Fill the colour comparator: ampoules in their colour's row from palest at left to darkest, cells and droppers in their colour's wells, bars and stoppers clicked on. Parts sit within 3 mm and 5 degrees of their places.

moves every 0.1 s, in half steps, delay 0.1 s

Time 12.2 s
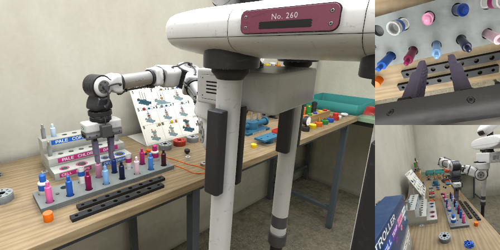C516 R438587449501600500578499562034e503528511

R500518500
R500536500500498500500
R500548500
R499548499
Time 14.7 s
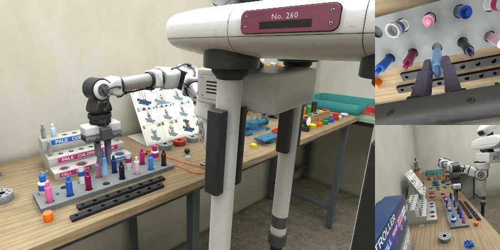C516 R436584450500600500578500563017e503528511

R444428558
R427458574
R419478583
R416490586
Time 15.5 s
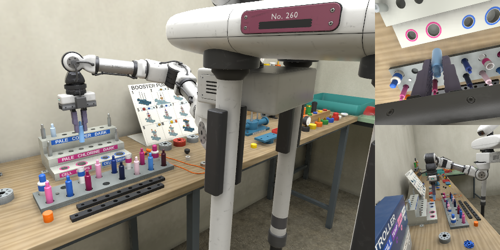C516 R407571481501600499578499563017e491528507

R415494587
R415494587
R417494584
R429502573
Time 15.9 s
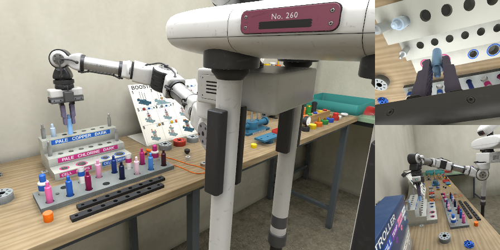C516 R390570498502600499578499563017e478530501

R446510556
R470514532501500501500
R487514513
hold
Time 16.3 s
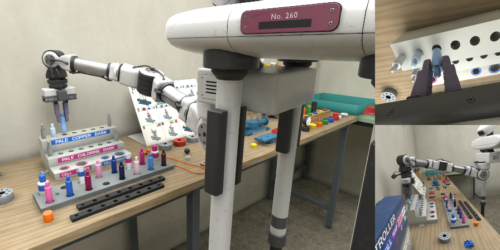C516 R383572506501600499578500563017e470532496

hold
hold
R501508499
R500516497501500501500
R500524497
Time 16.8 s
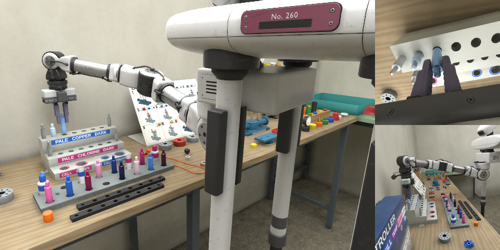C516 R383573506501600500578500563017e471533497

R500526497
R501530499
R500530500
R499522501
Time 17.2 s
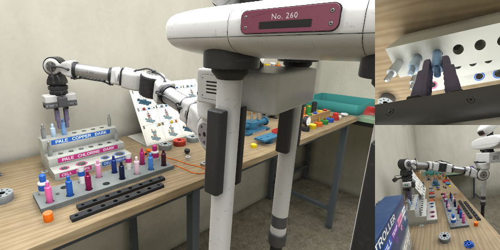C516 R383579505500600500578500563017e472536498

hold
hold
R500500500500500500510
R500500500500500500509
hold
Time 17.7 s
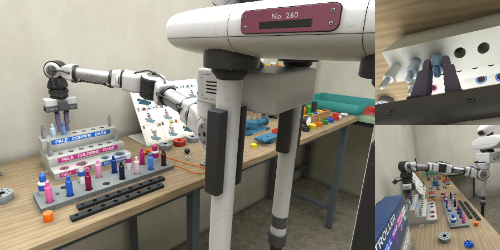C516 R383580505501600500578499563017e472536498

hold
hold
hold
R500496500
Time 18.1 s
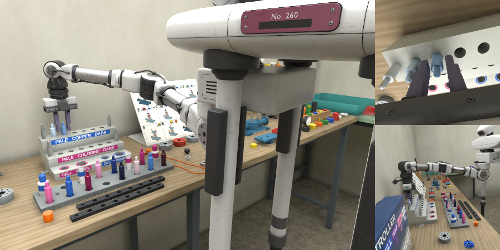C516 R383580505501600500578500563026e472536498

R500474500
R501446499
R513418496
R527410490500500500508
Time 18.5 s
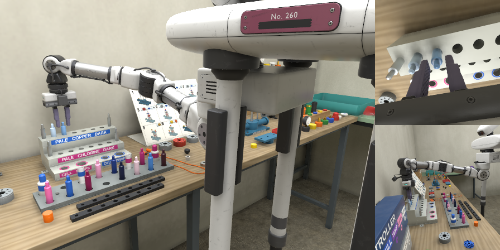C516 R384571505500600500578500563026e471532497

R557434481
R584472471
R599508467
R601524465e600496550
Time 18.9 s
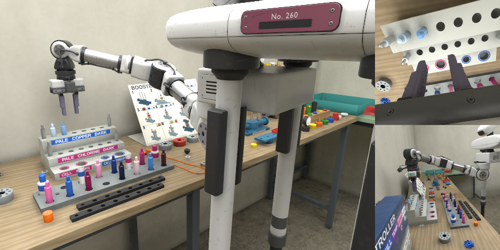C516 R398563500500600501578499563034e486526504

R602534464499502499500
R602536464
R602536464
R601536465
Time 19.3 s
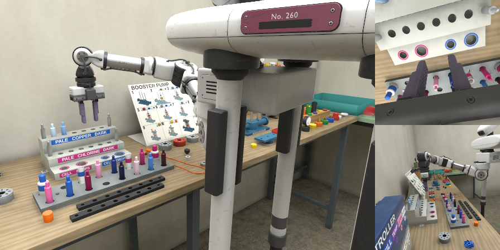C516 R418570493500600501578499562034e505527512

R602536464
R602536464
R602534464
R601534465
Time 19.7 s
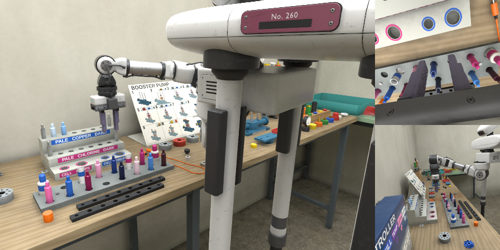C516 R438576486500600501578499563034e523530515

R599536464
R601536465
R599534464
R594532467497500500500
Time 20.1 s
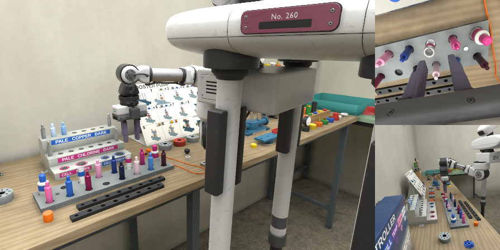C516 R458583479500600501578499563034e541534515

R577526472e571514486
R555518479
R528510489
R510504496
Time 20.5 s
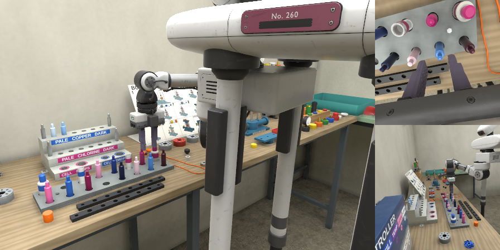C516 R470587475500600500578500562034e552536513

hold
hold
R501518501
R500536503
R500548503
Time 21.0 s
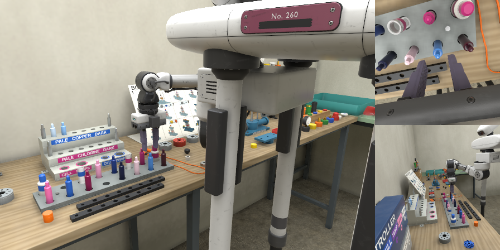C516 R470589475500600500578500563034e552538513

R500546503
R501542501
R500534500
R500520500
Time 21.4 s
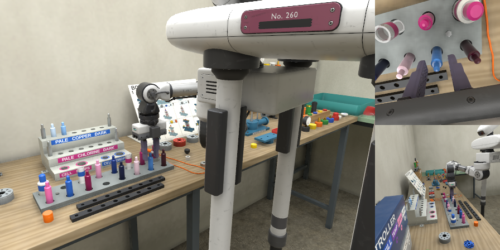C516 R470599475500600500578500563034e552542514

hold
R500500500
R500500500500500500480
hold
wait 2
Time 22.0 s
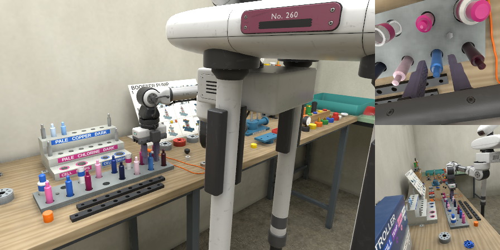C516 R470600475500600500578500563034e552543514

hold
hold
hold
hold
R500472500500500500496
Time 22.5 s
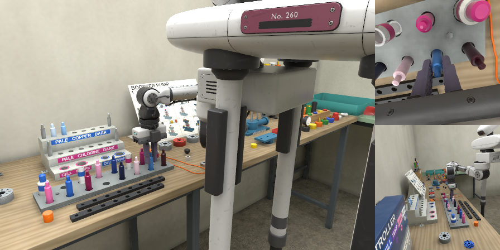C516 R470600475500600500578500563017e552543514

R496444501
R483418508
R465412515
R438426528
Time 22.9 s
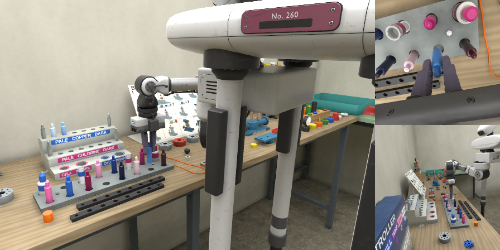C516 R467586477500600500578500563017e549536514

R418448536
R404468542
R401478545
R399484546
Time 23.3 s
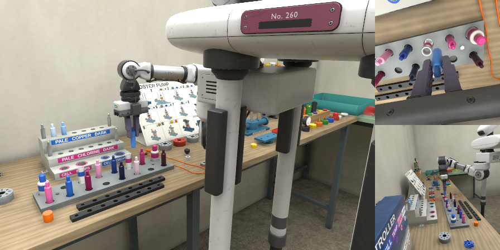C516 R449578485501600499578500563017e533532515

R398486547
R396486546
R396486546
R399486546
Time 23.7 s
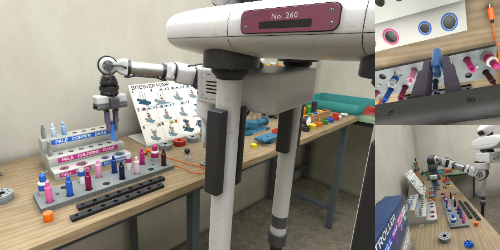C516 R429575494501600499578500563017e515531515

R398486547
R398486547
R398486547
R398486547
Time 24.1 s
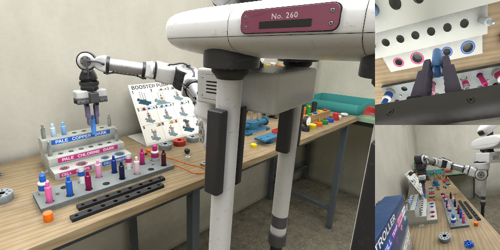C516 R409571503501600499578500563017e497530510

R402490546
R416498538
R436506529
R465512518504500501500
